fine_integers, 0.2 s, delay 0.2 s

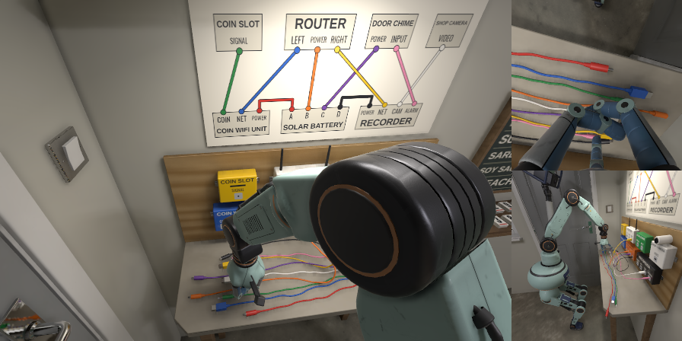R 409 178 796, -1 0 -100, 27 96 0, 76, tips 0 29 101, -13 -7 120, -82 47 141. Base. Head -8 34. Camera 69 199 1428, 82 -11 -56, -13 -99 0
40926,17822,79641,-4201,-31052,35,7579,0,2878,10126,-1267,-736,11972,-8173,4697,14054,0,0,0,-1317,5947

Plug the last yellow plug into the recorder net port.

42578,20368,78863,-4211,-31061,-6,7633,0,2830,10232,-1450,-816,11730,-8122,4638,14052,-7,-1,0,-1308,5968
